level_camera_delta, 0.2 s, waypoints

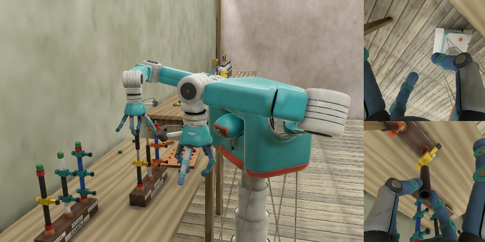R -191 412 1279, 1 100 1, -28 1 -96, 13, tips 0 -13 123, 81 0 119, 0 14 123, -84 0 118. L 27 362 790, 0 100 0, -92 0 39, 30, tips 0 22 123, 96 0 109, 0 -22 123, -96 0 108. Base. Camera 728, -1 28 96, 100 2 0

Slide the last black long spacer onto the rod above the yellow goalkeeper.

R500548500499499501487t500506497i500500500m500493497r496500497 L500500499500500501501t500500500i500500500m500500500r500500500 B499500500
